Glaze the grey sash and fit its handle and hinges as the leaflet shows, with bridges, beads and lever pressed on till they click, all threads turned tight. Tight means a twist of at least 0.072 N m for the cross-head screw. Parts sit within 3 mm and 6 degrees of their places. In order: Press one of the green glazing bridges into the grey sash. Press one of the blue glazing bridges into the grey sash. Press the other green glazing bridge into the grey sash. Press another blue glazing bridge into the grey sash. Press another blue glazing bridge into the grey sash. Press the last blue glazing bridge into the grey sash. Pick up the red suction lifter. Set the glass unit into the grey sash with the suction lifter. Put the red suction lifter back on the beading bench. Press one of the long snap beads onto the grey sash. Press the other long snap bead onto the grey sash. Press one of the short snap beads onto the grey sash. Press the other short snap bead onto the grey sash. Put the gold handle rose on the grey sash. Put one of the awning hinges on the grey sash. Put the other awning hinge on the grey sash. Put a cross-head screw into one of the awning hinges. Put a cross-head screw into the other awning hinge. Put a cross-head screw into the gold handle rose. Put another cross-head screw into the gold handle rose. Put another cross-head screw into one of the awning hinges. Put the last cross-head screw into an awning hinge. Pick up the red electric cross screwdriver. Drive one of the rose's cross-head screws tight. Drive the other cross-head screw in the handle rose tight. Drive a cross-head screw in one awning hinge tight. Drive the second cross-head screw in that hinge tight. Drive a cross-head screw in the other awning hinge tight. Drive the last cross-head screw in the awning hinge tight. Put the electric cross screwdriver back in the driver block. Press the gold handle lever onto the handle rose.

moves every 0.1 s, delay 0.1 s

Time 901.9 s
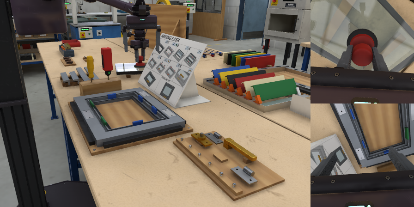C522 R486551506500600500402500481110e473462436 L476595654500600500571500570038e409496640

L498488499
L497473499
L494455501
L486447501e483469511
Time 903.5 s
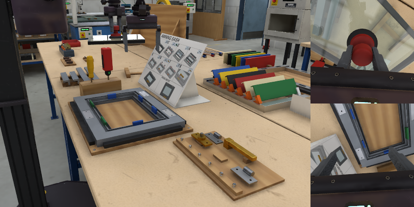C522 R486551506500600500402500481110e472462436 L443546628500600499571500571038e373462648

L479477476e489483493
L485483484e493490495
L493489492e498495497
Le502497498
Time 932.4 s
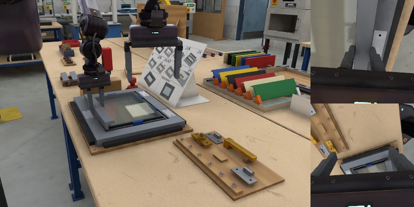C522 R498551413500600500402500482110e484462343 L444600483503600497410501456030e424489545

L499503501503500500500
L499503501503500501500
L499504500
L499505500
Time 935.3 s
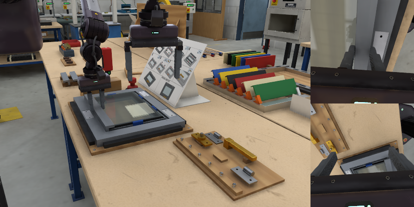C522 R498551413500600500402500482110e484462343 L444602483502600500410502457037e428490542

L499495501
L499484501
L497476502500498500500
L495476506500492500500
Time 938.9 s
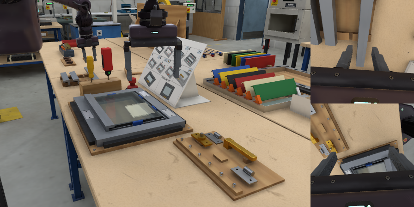C522 R498550413500600500402500482110e484462343 L411585609507600502591493542040e357491557

hold
L500499498
L500498497
hold
hold
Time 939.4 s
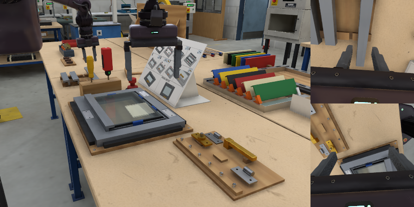C522 R498550413500600500402500482110e484462343 L411584609507600502591493541040e357491557

L499499498
hold
L499502501
L497510508
L494519516e519501505
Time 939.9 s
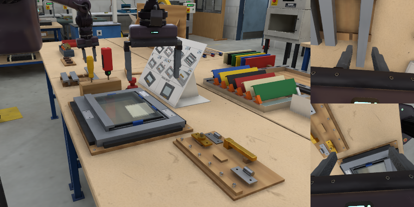C522 R498550413500600500402500482110e484462343 L411586610507600503591493541040e357491557

L493526524501501499500
L494529526501501499500
L494529518
L497524510
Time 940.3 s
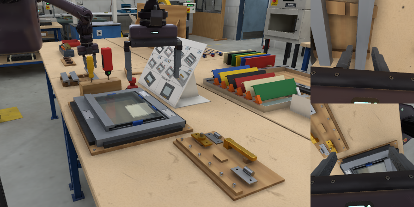C522 R498550414500600500402500482110e484462343 L408598620507600502591493540040e367494560

L498516503
L499510499
L500507498
L500505498
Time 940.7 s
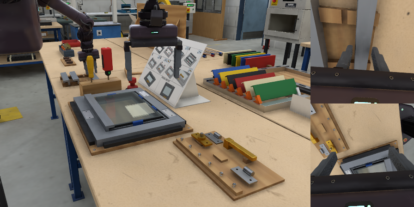C522 R498550413500600500402500482110e484462343 L407605622507600503591492540040e374498560

hold
hold
hold
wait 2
L499499499500500500478
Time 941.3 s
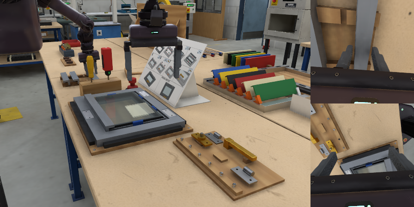C522 R498550413500600500402500482110e484462343 L408607622507600503591492540040e374499560

hold
hold
L500498498
hold
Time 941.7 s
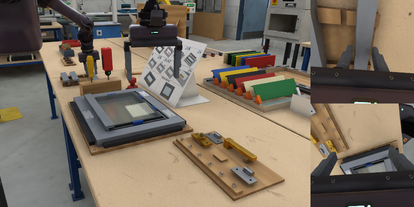C522 R498550413500600500402500482110e484462343 L408607622507600503591492540040e375499560

hold
hold
L500497498499500503500
L500494499498500506500
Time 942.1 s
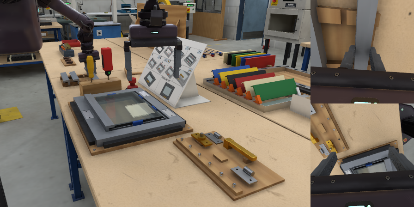C522 R498550413500600500402500482110e484462343 L408607622507600503591492540030e375499560

L501486499
L501478498
L504471497500500500500
L511468495
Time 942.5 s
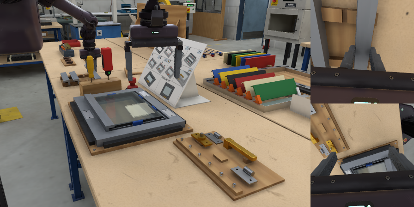C522 R498551414500600500402500482110e484462343 L408601622502600501591498540030e378498560

L525477493500500501500
L539490490
L551497488
L558499487501500501500
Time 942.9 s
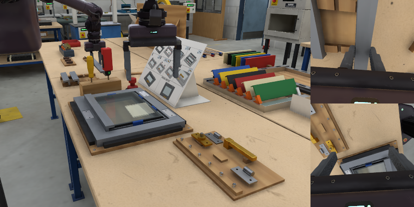C522 R498550413500600500402500482110e484462343 L419592620501600501591499541030e382494560

L559498481
L555498474
L549498465501499500500e527499492
L544498456e517496495
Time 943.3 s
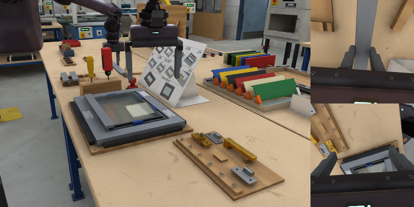C522 R498551414500600500402500482110e484462343 L445592613500600501591500541030e400497557

L537498449500500500500e508495497
L529499444
L524499442500500501500
L522499441
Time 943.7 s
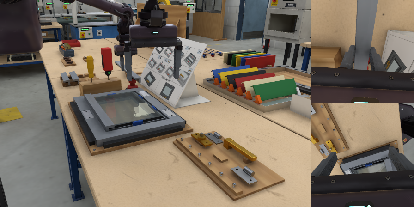C522 R498551413500600500402500482110e484462343 L462592591499600502591500541030e402494556

L521499440
L521499440500499500500
L521499439500499501500
L519498439e527502488
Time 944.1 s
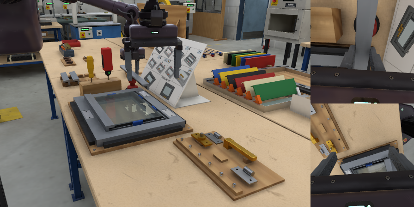C522 R498550413500600500402500482110e484462343 L473592565498600503591500542030e406495555

L517498439500500501500e528501486
L516498439e527503485
L514497439e528500483
L512495440500500500500e530495480
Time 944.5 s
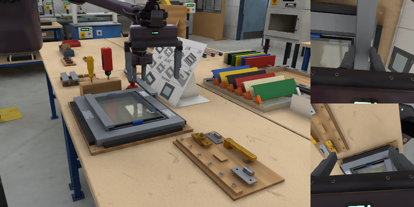C522 R498551413500600500402500482110e484462343 L482592538497600503590502543030e416496550

L509496448e530491479
L507498459500500501500e527490479
L504503473e519491483
L501508486e512499489
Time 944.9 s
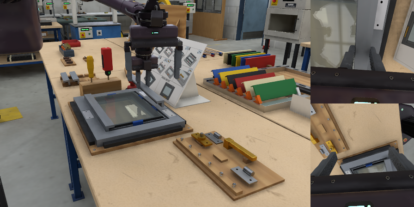C522 R498551413500600500402500482110e484462343 L487591515496600503590502543030e428492542

L500506495e507503494
L499502499
hold
hold
